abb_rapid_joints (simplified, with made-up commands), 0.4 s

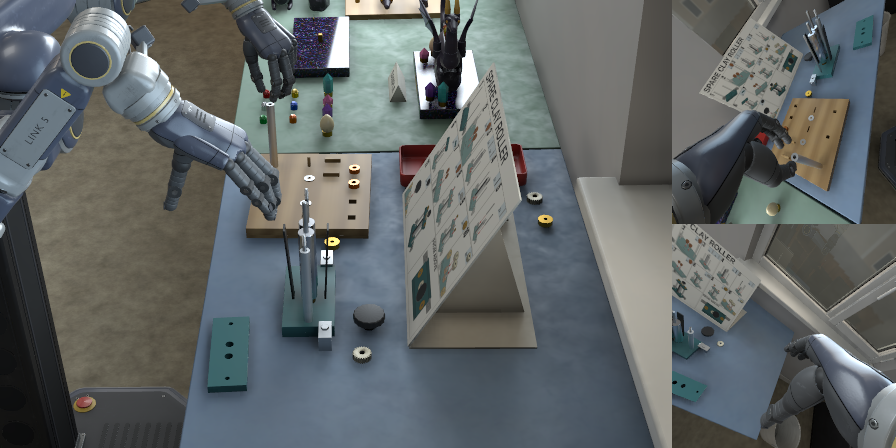R joints 93 94 -40 90 95 -102 1, 361 -470 387, 0 0 -100, 100 0 0, 96, tips 15 -12 123, 21 106 124, 4 106 125, -13 107 122, -28 104 102. L joints 85 74 -76 128 88 -73 -4, 361 210 180, 2 0 -100, -71 70 -1, 27, tips 15 -26 124, 24 -68 125, 6 -68 125, -10 -40 66, -21 -39 59. Torso joints 544. Base. Camera 531 -1569 1100, -3 83 -56, 100 1 -3
T_ROB_R: MoveAbsJ [93.2,93.5,-40.4,90.2,95.0,-102.5,0.9], v10, fine, tool0;
T_ROB_R: g_MoveTo 96.0;
T_ROB_R: Set_thumb [14.9,-12.0,123.1];
T_ROB_R: Set_index [21.1,105.6,124.2];
T_ROB_R: Set_middle [3.9,106.3,125.3];
T_ROB_R: Set_ring [-12.5,106.7,121.6];
T_ROB_R: Set_little [-28.1,104.4,102.2];
T_ROB_L: MoveAbsJ [84.5,74.1,-75.5,128.1,87.6,-73.4,-3.9], v10, fine, tool0;
T_ROB_L: g_MoveTo 26.8;
T_ROB_L: Set_thumb [14.9,-26.3,123.9];
T_ROB_L: Set_index [24.0,-67.9,125.4];
T_ROB_L: Set_middle [6.4,-68.3,125.0];
T_ROB_L: Set_ring [-9.7,-40.2,65.6];
T_ROB_L: Set_little [-21.4,-39.1,59.4];
Set_torso [544.4];
Set_base [0.0,0.0,0.0];

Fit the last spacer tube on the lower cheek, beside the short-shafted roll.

T_ROB_L: MoveAbsJ [85.1,73.4,-76.6,128.2,86.7,-73.3,-4.5], v20, fine, tool0;
T_ROB_L: g_MoveTo 27.0;
T_ROB_L: Set_thumb [15.0,-26.0,124.0];
T_ROB_L: Set_index [24.0,-68.0,125.4];
T_ROB_L: Set_middle [6.3,-68.3,125.0];
T_ROB_L: Set_ring [-9.7,-40.1,65.3];
T_ROB_L: Set_little [-21.6,-39.2,59.8];
